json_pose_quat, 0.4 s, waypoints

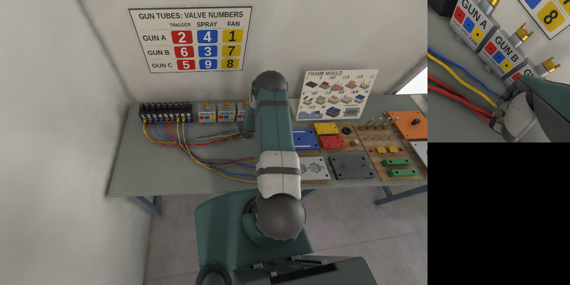R 585 -100 17, 1 -6 -100, 99 -14 2, 0, tips 18 37 106, 19 53 108, 6 45 63. Base. Head -10 59. Camera 7 161 948, 51 -9 -86, -17 -98 0
{"arm": {"position": [0.585, -0.100, 0.017], "rotation": [0.025, 0.755, 0.655, -0.014], "gripper": 0.000, "thumb": [0.018, 0.037, 0.106], "index": [0.019, 0.053, 0.108], "middle": [0.006, 0.045, 0.063]}, "base": [0.000, 0.000, 0.000], "head": [-0.174, 1.030]}

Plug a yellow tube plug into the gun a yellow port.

{"arm": {"position": [0.543, -0.094, 0.012], "rotation": [-0.025, 0.820, 0.570, 0.039], "thumb": [0.018, 0.041, 0.104], "index": [0.020, 0.049, 0.105], "middle": [0.006, 0.044, 0.064]}}
